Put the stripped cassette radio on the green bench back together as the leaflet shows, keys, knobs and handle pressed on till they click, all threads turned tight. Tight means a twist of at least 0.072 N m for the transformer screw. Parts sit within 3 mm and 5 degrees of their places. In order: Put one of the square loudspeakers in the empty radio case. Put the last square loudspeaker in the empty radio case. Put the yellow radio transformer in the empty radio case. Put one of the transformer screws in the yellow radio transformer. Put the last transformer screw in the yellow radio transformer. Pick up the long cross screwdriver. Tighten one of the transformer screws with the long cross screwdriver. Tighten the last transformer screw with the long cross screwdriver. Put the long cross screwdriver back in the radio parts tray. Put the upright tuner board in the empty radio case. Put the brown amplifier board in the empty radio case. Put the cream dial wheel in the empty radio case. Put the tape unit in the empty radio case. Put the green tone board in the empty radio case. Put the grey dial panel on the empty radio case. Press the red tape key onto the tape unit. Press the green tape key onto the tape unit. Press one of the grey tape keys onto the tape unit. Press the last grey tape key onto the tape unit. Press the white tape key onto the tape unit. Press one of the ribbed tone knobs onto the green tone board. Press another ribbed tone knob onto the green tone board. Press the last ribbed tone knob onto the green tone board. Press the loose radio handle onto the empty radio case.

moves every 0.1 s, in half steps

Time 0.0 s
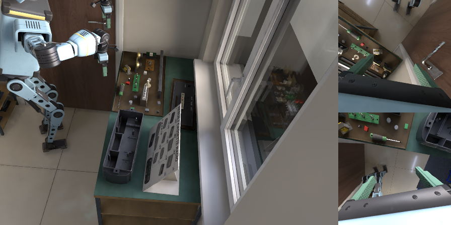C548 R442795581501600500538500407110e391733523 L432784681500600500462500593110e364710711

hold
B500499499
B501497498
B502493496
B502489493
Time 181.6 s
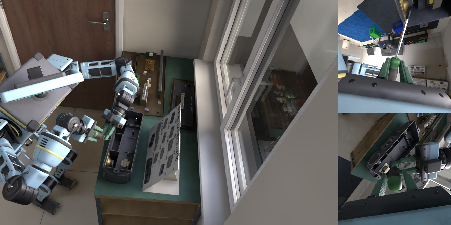C548 R454794463546581537541444572043e395782382 L458804466458554427580483442025e472788582

R469448475
R464448471503504503503 L501502511500504494500
R467462468510512506500e462484480 L503508530498510487500
R471480469518518510506 L503518556499518477500
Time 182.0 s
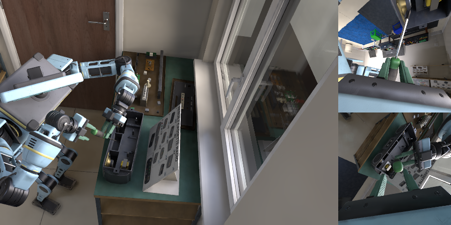C548 R447784456546580538547441566049e388778378 L458805471458556429575477438025e471789584

R476496470521522513500 L504528586498528466500
R480508471524526516504 L505534609498536458500e475506577
R480514471527528518500 L507538621496542453500
R478520467531532522506 L507538627497546452500
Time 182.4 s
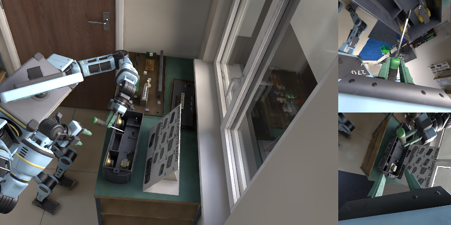C548 R442786449545578544565438543059e380782373 L459813495460568438544455422025e466791600

R476524460537538528500 L506538626500548455500
R473526455539542532507 L507538624500550457500
R472526453539542535500 L509540626499554459500
R472526456539542535506 L507540627499554462500
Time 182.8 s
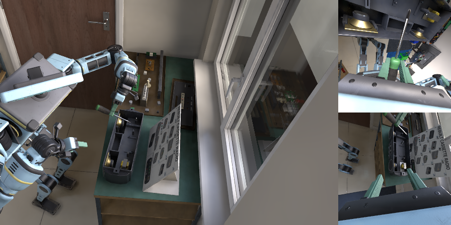C548 R437792439542574553587450502072e366789367 L461821522463580452497447415025e456795616

R472526456537540536500 L507538627501556463500
R471526455538540539506e427514489 L507538627501558466500
R472526453538540539500 L507538627502558467500
R473524455536538540506 L509536628503558470500
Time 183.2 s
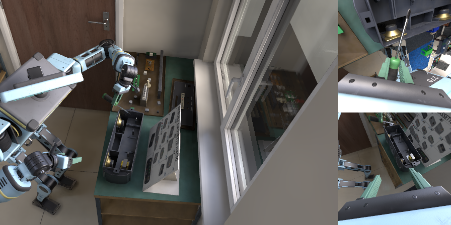C548 R430798429539569561591481464084e350793364 L463830549468589467449455427025e443797630

R472526456536536543500 L509538628503560473500
R471526455535536545506 L509538628504562474500
R472526453534536543500 L509536628504562477500
R472524453532534545506 L509536626506562481500
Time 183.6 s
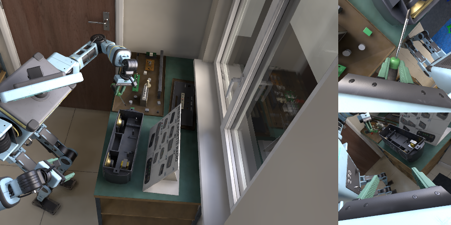C548 R424803419535563569577523440096e336796364 L464838577473595483415468458025e427796640

R473526455532532548500 L508538620508560483500e442496526
R473526455532532548507 L509544607506554487500e449500521
R472526453531532549500 L508550587505544491500e460500515
R473524455531530549505 L504562565505532494500e472502510
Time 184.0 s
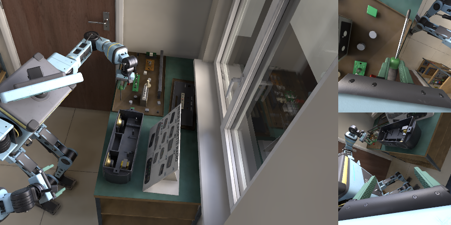C548 R418809409530557576546562436108e327796366 L466848598478597496403477491025e416796644

R475522459528526547500 L503574545504522496500
R480520466522520538500 L503572527503514497500
R486514477516514527500 L502556513
R491508486509508516500 L500534503
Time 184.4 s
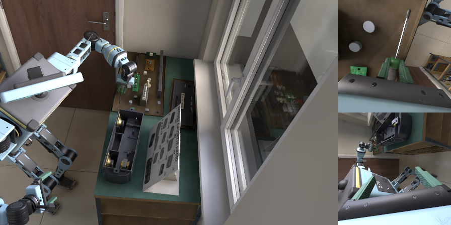C548 R414813403527552581519580443108e323796367 L466862603479598500402479499025e414796645

R498502493502504507500 L500514500
hold
R500500500
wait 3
L500502500
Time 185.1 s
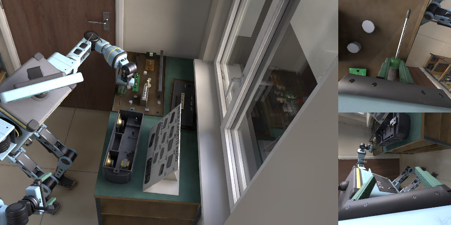C548 R414813402527552581517580443108e323796367 L466863603479598500402479499025e414796645

L499506499
L497510500
L499510501
L500510500
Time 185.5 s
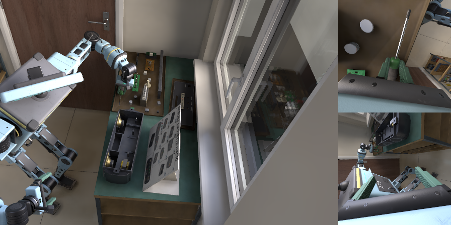C548 R414813402527552581517580442108e323796367 L466864603479598500402479499025e414796645

L499510499
L499510499
L500500500
hold
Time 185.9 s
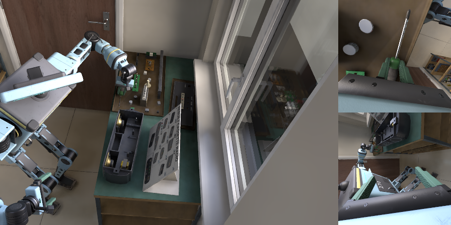C548 R414813402527552581517580442108e323796367 L466865603479598500402479499025e415796645

hold
hold
L500498500
hold
L500498500501500499512
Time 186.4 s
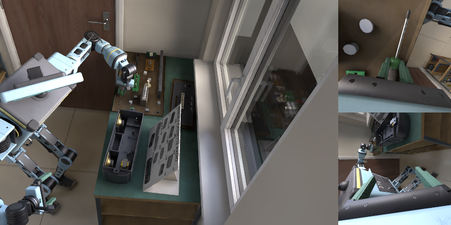C548 R414813402527552581517580442108e323796367 L466865603479598500402479499028e414796645

hold
L500500500
hold
L500496500
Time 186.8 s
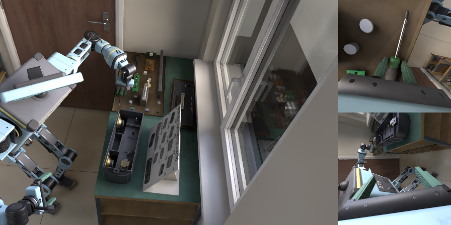C548 R414813402527552581517580442108e323796367 L466865603480598500402480498037e414796645

L500486500
L500470500
L499452499
L500438500
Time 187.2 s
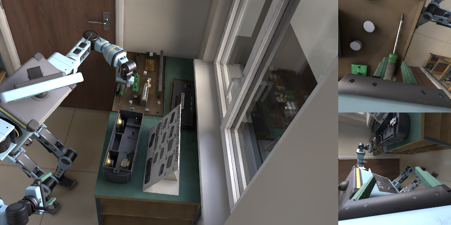C548 R414813402527552581517580442108e323796367 L466857603480598500402480498037e413795645

L500434500
L500442500
L501458499
L500476500499500501500
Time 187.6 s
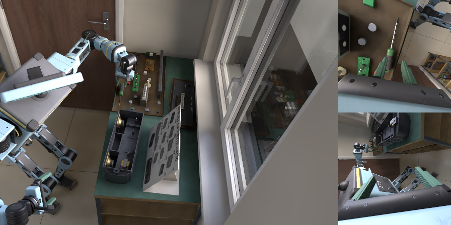C548 R414813402527552581517580442108e323796367 L466846603480598500402480498037e413794645

L500490500
hold
hold
hold
B501502500
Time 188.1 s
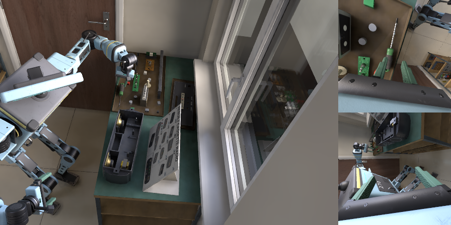C548 R414813402527552581517580442108e323796367 L466845603479598500402479499037e413794645

B502507500
B504513500
B506519500
B508524500
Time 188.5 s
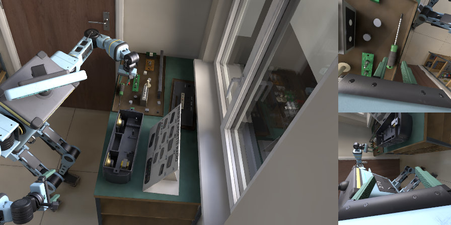C548 R418813407527552581517580443108e326796371 L470845608479598500402479499037e416794649

B510528500
B511531501
B511533501
B512535500
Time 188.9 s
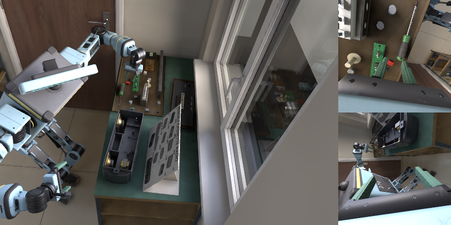C548 R427813419527552581517580443108e336796381 L479845619479598500402479498037e425794660

B512536500
B512535500
B511533501
B511531501
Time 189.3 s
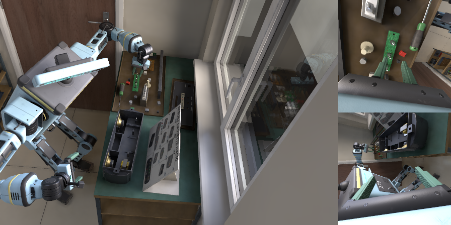C548 R438813431527552581517580443108e346796394 L489845632479598500402479498037e435794673

B510528500
B508524500
B506520500
B505514500
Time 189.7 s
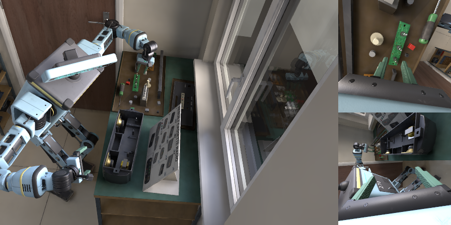C548 R445813439527552581517580442108e354796403 L496845640479598500402479498037e442794681

L499498499 B503508500
hold
hold
hold
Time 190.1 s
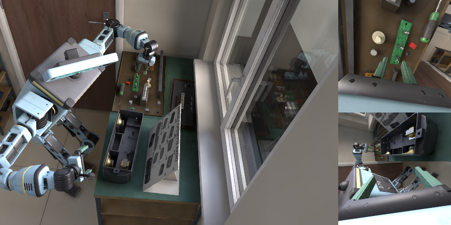C548 R445813440527552581517580443108e355796404 L497845641479598500402479498037e444794683

hold
hold
L504500514501490499500
L506498532504480498500
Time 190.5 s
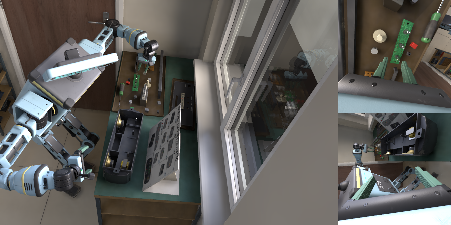C548 R445813440527552581517580443108e355796404 L497845643480598499402480493037e443794683

L512498556507466495500
L517500574509452492503
L519498590511442491500
L521498597511438491500e475498504
